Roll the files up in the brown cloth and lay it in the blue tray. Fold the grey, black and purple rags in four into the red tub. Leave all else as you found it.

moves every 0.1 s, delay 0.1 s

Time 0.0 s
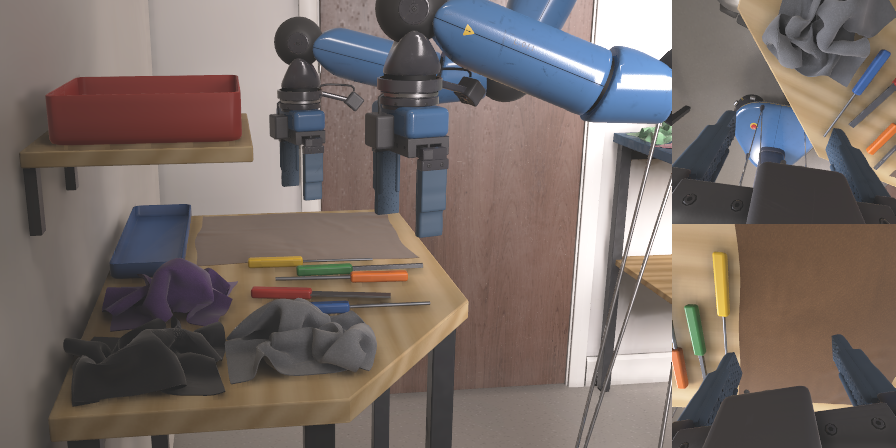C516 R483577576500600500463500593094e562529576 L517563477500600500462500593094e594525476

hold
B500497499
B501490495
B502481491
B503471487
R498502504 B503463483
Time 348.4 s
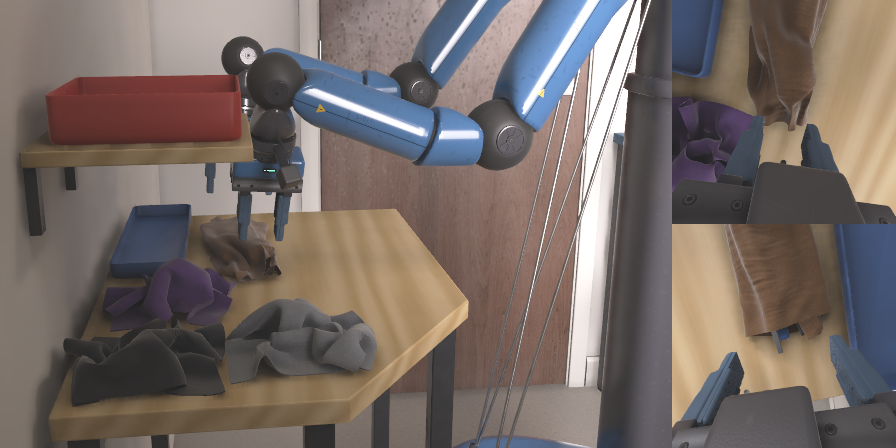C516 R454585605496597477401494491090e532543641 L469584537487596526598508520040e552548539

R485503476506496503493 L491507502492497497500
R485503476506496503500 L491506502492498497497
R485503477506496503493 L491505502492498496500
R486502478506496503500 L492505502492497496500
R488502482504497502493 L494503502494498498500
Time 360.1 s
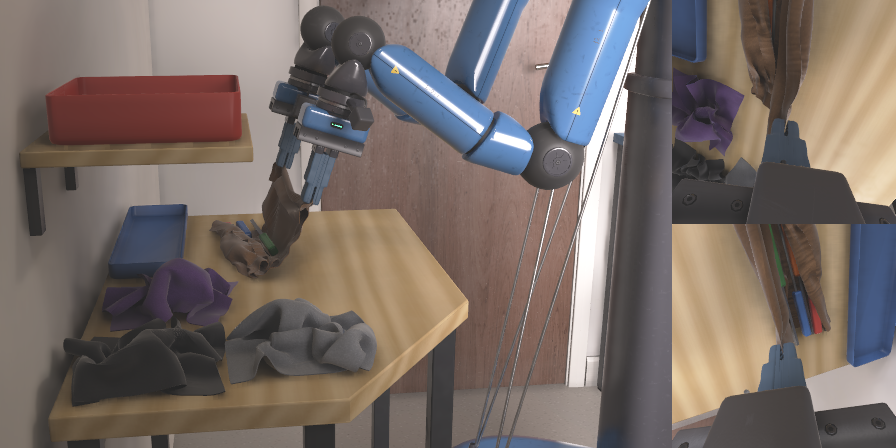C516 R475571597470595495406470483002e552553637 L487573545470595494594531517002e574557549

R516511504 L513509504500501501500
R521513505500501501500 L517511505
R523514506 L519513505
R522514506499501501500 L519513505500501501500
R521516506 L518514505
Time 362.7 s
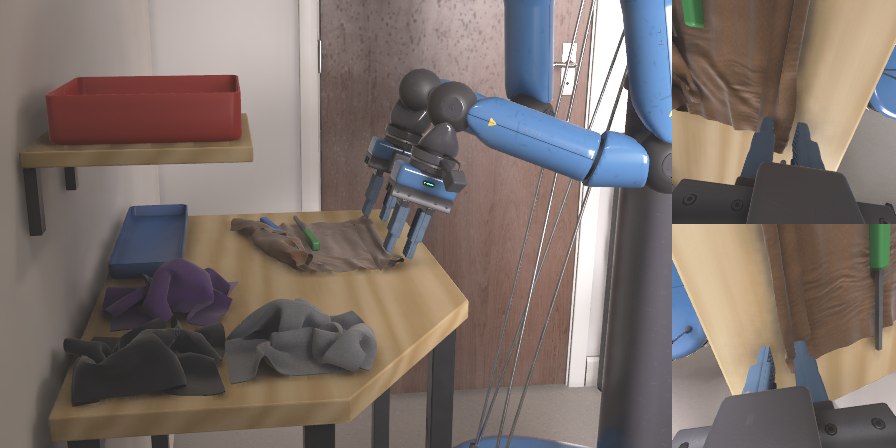C516 R514596610466594495407466487028e592560664 L520596556467594496593534513028e617558546

R503491500 L503491500
R502487500 L502487501
R500487500 L499486501500500499500
R496489500500500499503 L495487500500500498493
R490487501 L487488500500500496500
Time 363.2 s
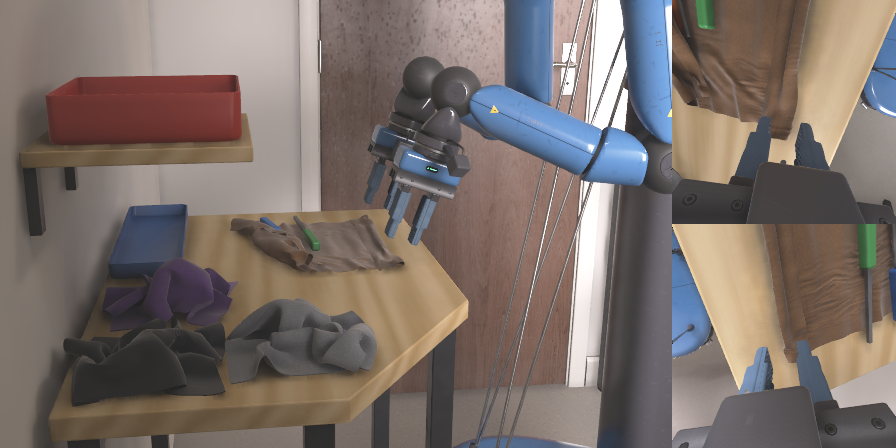C516 R515591610466594495407466488028e592560663 L521590556467594496594533513028e616558546

R485486500500499498508 L479489500501500494500
R481489499500498498500 L474495500501500494500
R478494499499498498505 L472500499500500494493
R478497500499497498500 L472503499500500494500
R478498500499497498506 L474505499501500494495
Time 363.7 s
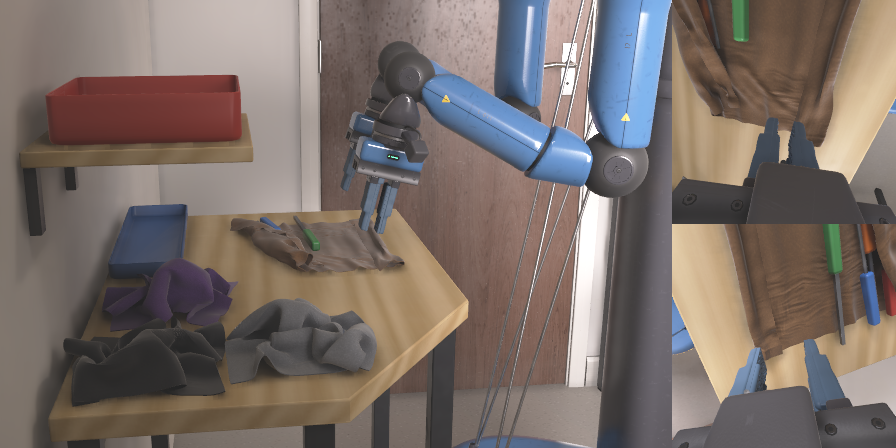C516 R505585610470595493406470485041e584561656 L508587556477597497597523513014e597561549

R478498499499497498500 L478511499501500493500
R478498499498497498505 L483516499501500493497
R478499499498497499500 L488517500501500495500
R478499499499497499505 L493514500501500497500
R478499499499497498500 L497513500500500498500
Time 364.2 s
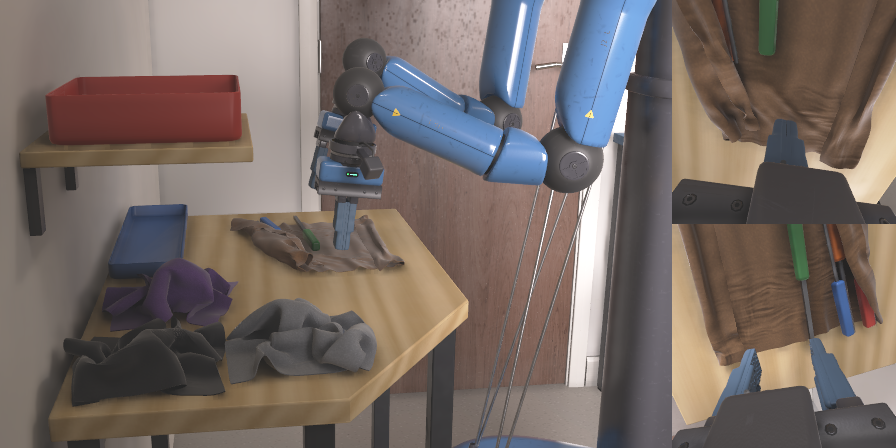C516 R492585609474596489406472480057e574560651 L498595556489599499599511513000e582559550

R478499500499497498505 L497512500500500498500
R478498500499497498500 L496508500
R477498499498497498505 L495505499
R477499499498497498500 L493502499
R478499500499496499506 L490500499
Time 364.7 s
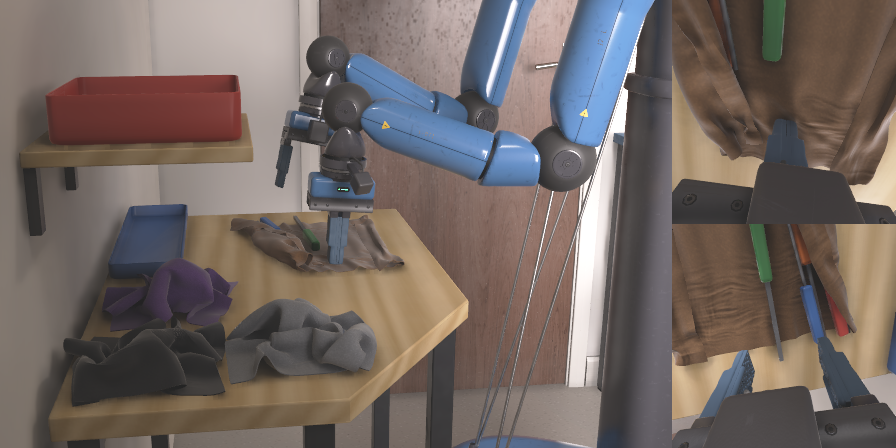C516 R480584609479597485406476475067e562557647 L496600556492600499599508513000e579559550

R478498500499496499500 L485499498
R478498499499497498505 L481500497
R478499499498497498500 L479500497
R479499499498497498500 L479500497
R483498500499498499500 L479500497
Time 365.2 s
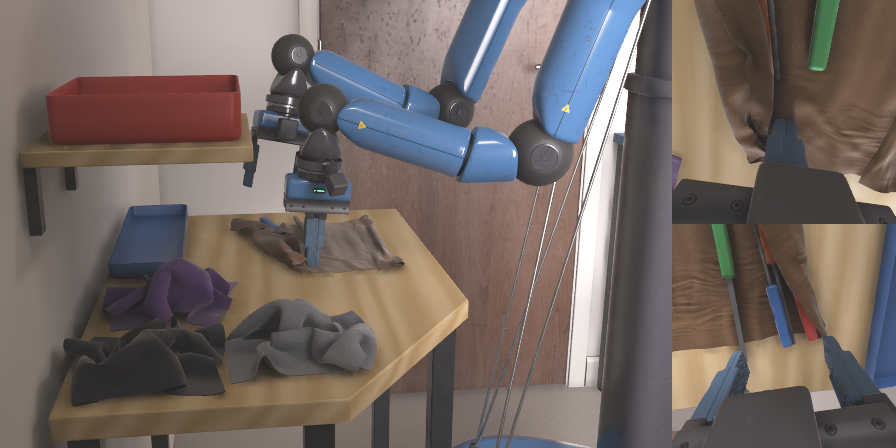C516 R467584609484597481407479469078e550553644 L486600554492600499599508513000e571556551

R488498500 L480499497
R494499500500499500500 L480499498
R498500500500499500503 L480499498
L479499497
L479500497
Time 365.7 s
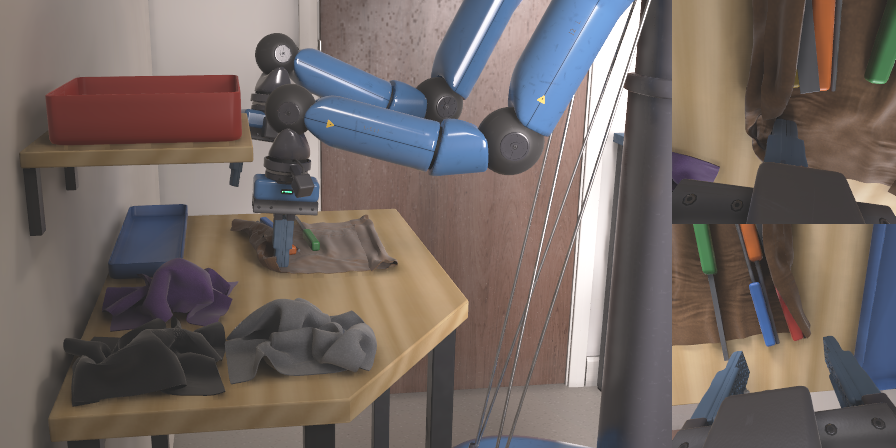C516 R463583608485597480408479467078e544551643 L474600553492600499599508513000e560552550

L479500497
L481499497
L484499498
L489500499
L495500499
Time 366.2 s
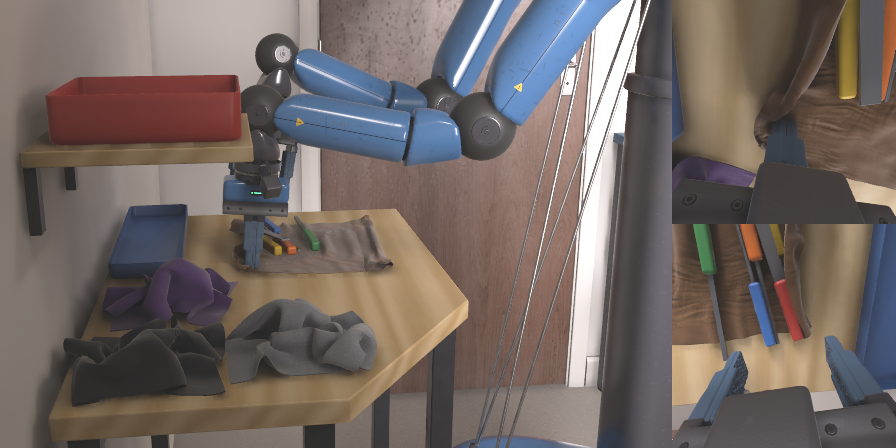C516 R463584608485597480408479467081e544551643 L464600551492600499599508513000e549547550

L498499500
hold
hold
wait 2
L500500500
L495500499
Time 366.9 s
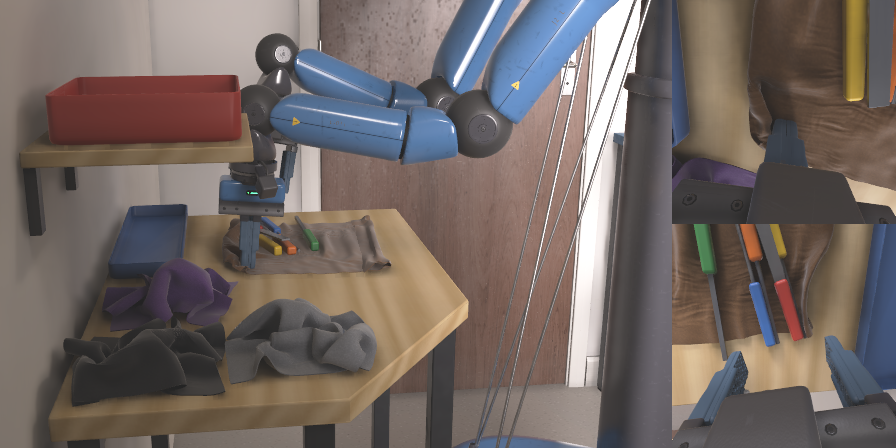C516 R463584608485597480408479467081e544551643 L463600551492600499599509513000e548546550

L490500498
L484499497
L479499497
L477500497
L478500496
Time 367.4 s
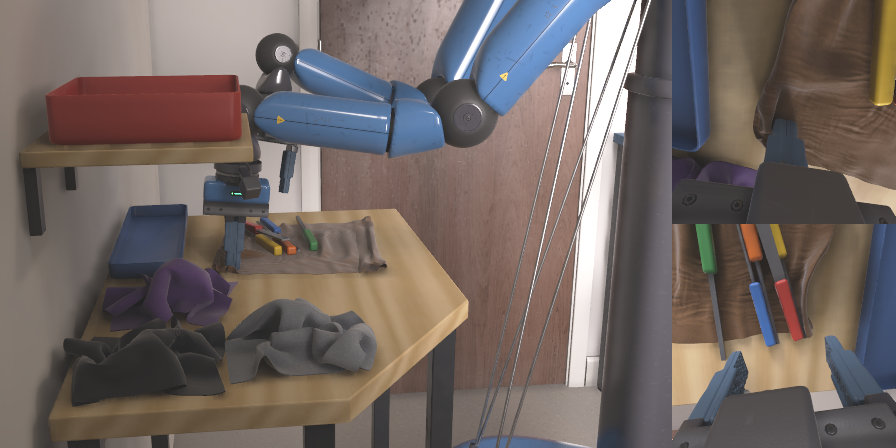C516 R463583608485597480408479467081e544551643 L456600550492600499599508513000e541541550

L482499497
L487499498500500500508
L493495499
L498489499500500501518
L501483500500500502500
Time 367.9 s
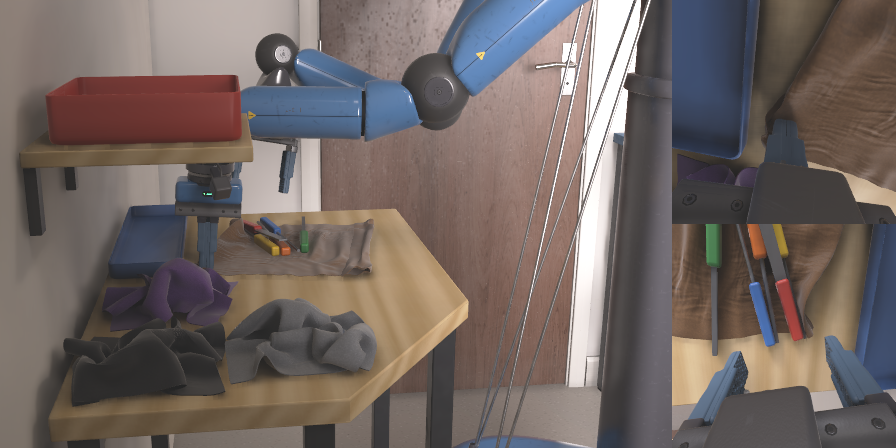C516 R463584608485597480408479467081e544551643 L448599549492600499599508513000e532533549

L504479502500499502528
L509481506501498502500
L515487509502497503509
L518491510502496503500
L520494511503496503509
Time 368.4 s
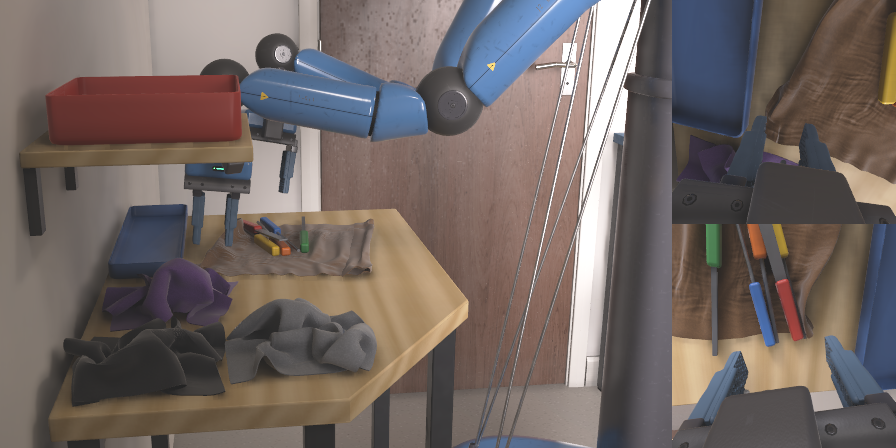C516 R463584608485597480408479467081e544551643 L451590551487599500598512516038e539539550

L520495512503496503500
L520496511502495503509
L520496511502495503500
L520496511503496502509
L519495511503496502500
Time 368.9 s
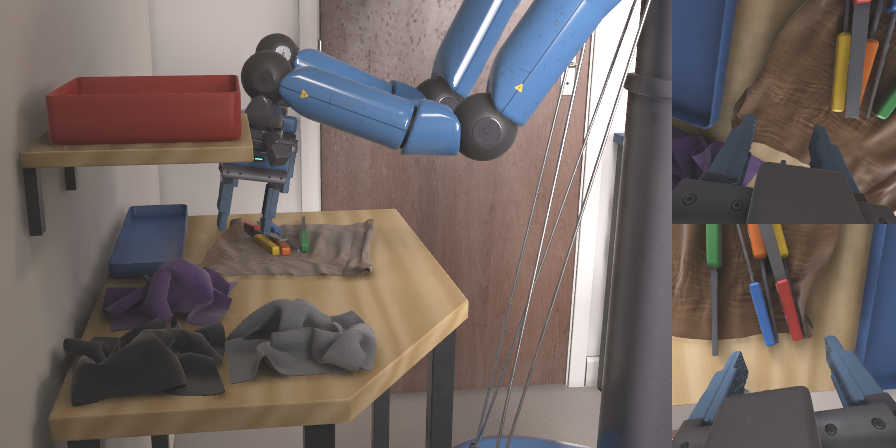C516 R463583608485597480408479467081e544551643 L462587557481598503595518525056e551548551

L519495511503496503505
L516496509502497503500
L511498506501498501500
L505499503501499500500
hold
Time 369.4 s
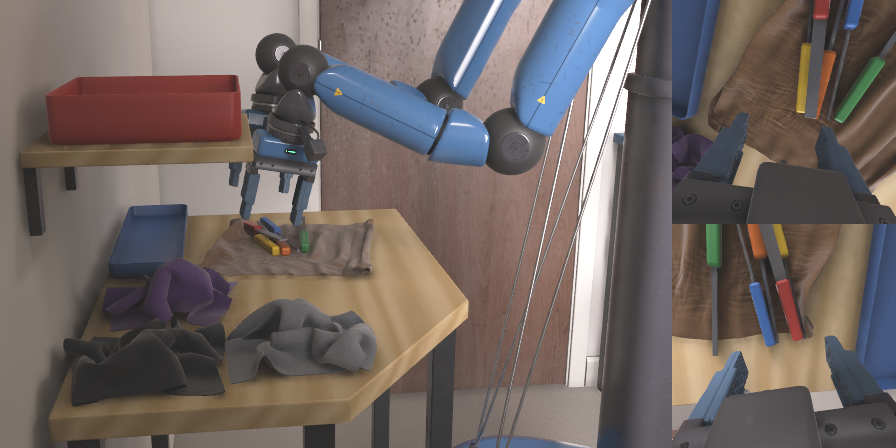C516 R463583608485597480408479467081e544551643 L471585562476597506592521532070e561553552

hold
hold
hold
L503502504501500499505
L505506509502501498516
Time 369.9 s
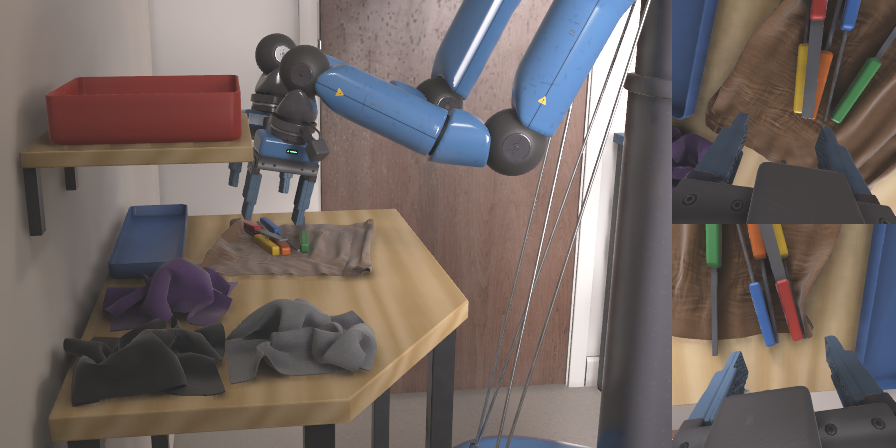C516 R463583608485597480408479467081e544551643 L472585563477597507592520532070e561553552

L507510514503502496500
L508512517503502494524
L509513517504502493500
L508514515504502493500
L505512510503501495500
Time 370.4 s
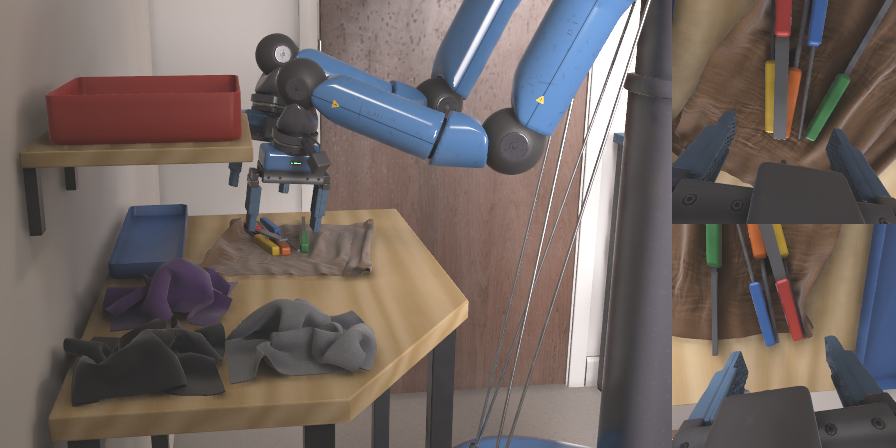C516 R463584608485597480408479467081e544551643 L476591571487598513595509530094e561553553

L503509504502500496500
L502510501501500497500
L501512500501500498500
L500510500
L499506500500500499500
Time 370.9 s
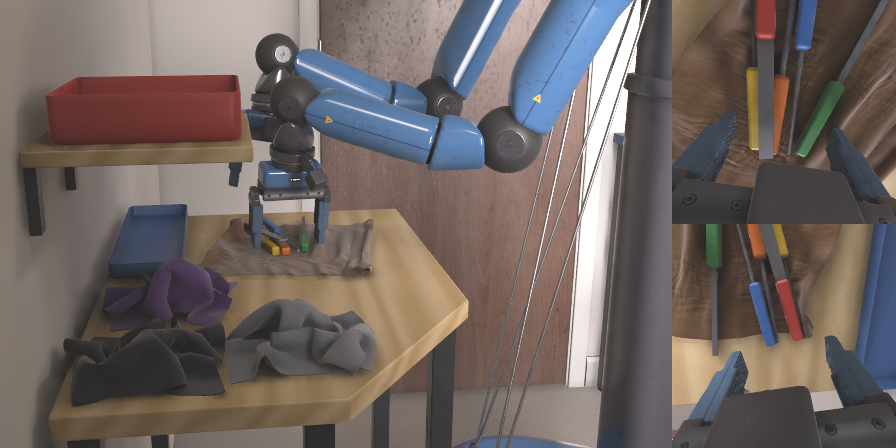C516 R463583608485597480408479467081e544551643 L477598573493598516595502530094e560552554

L500503500
hold
hold
hold
L500498500500500500496
L499497500
